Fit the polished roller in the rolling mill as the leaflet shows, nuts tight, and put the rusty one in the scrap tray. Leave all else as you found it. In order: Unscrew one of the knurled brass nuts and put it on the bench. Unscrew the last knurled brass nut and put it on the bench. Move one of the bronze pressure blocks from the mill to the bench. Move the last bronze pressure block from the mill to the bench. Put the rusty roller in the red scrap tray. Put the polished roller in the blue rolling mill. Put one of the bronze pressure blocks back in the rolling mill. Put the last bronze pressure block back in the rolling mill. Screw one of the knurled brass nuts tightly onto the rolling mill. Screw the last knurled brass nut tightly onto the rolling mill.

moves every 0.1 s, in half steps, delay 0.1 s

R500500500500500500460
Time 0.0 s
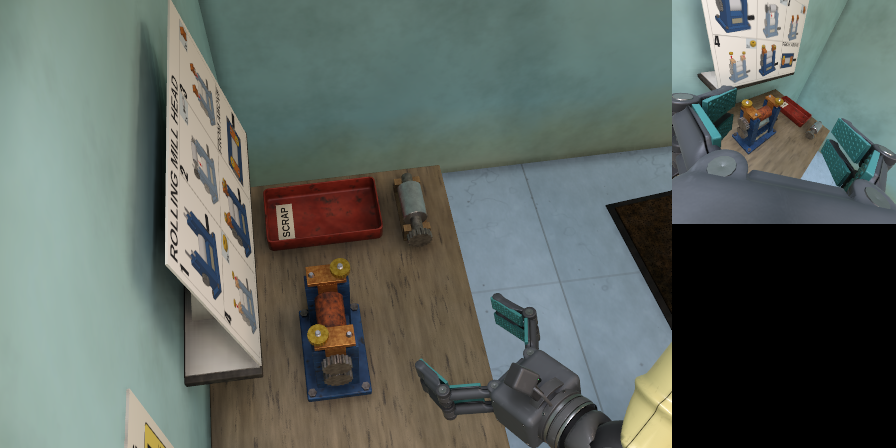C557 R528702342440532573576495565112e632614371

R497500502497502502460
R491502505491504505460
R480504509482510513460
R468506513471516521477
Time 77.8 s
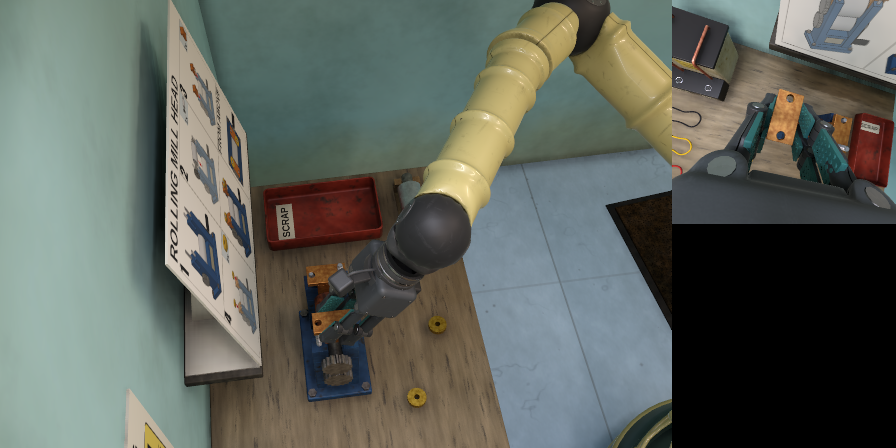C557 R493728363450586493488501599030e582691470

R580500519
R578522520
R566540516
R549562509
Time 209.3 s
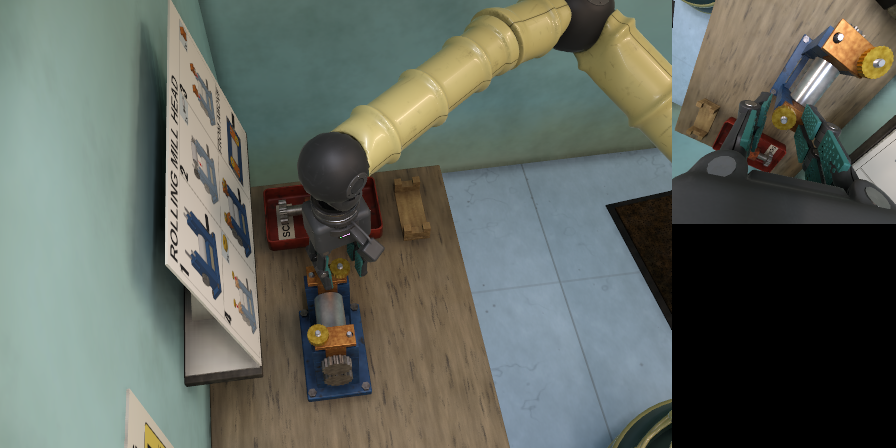C557 R492734389500600499408500461042e582688469

R509454495500500504540
R521440493501500511540e517490509
R541442486501500522540e531506531
R563462478500500537527e536542556
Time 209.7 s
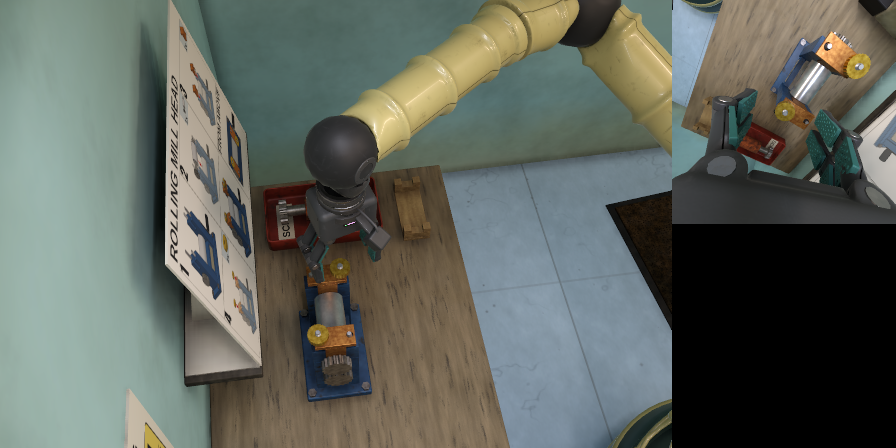C557 R494725388496600500408497461085e584686469

R579478474499500544500e528582567
R582484475499500547500e517600559
R568488478499500539500e512580542
R548492484499500526500e508546523
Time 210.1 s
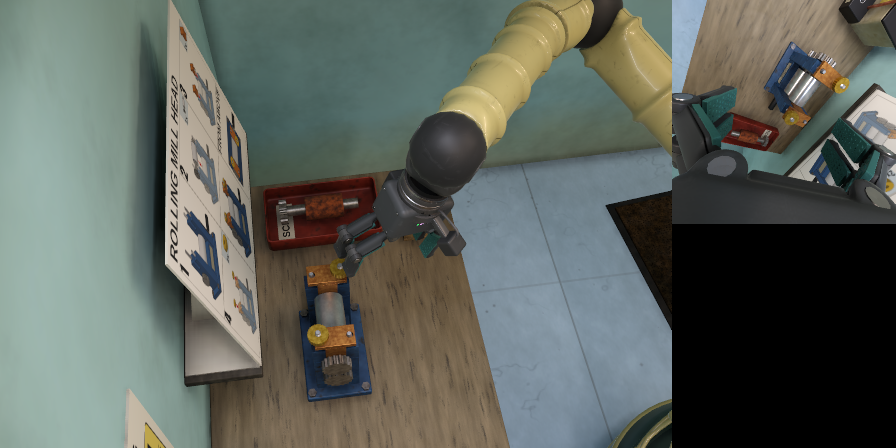C557 R510718383465594499414468461112e590701482

R526496490501500513500e503522510
R509500495
R501500497
hold
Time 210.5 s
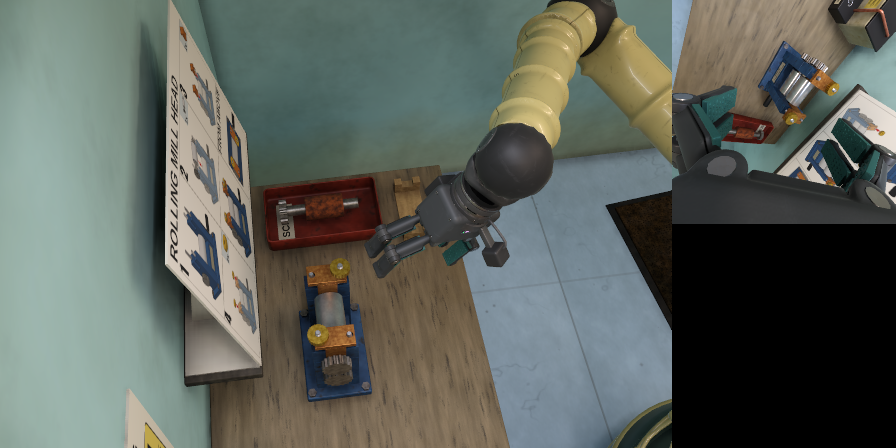C557 R516717381453588499419456461112e591707485

hold
hold
hold
hold
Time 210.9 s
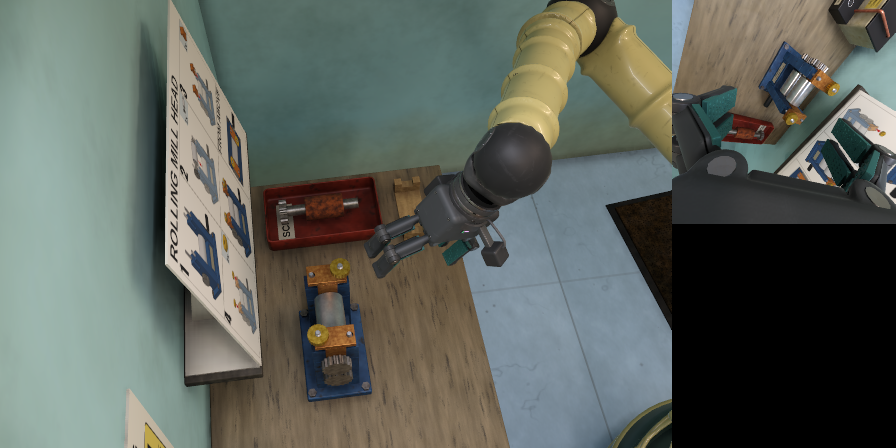C557 R516717381453588499419457461112e591707485

hold
hold
hold
hold
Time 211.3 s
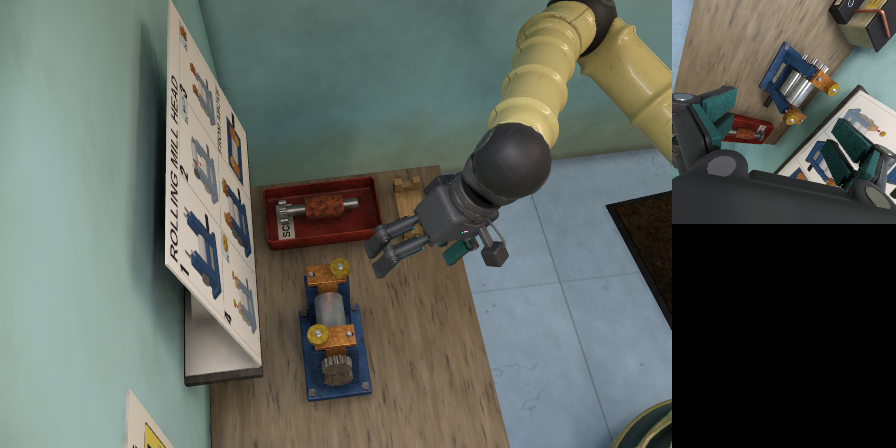C557 R516717381453588499419457461112e591707485

hold
hold
hold
hold
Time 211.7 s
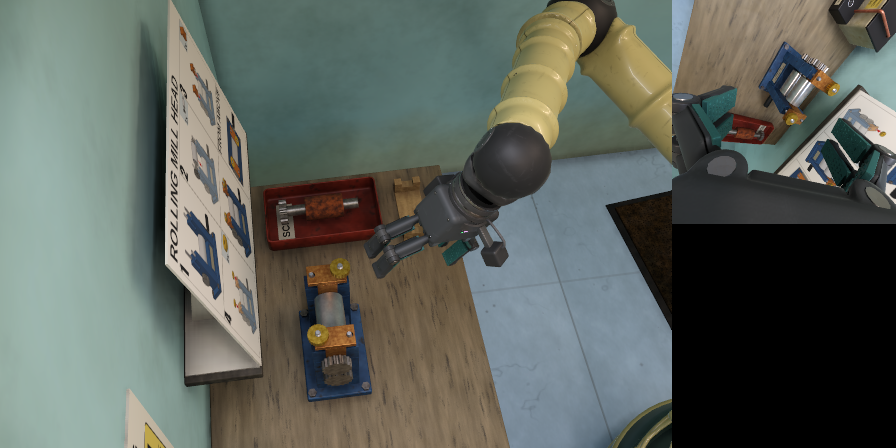C557 R516717381453588499419457461112e591707485

done
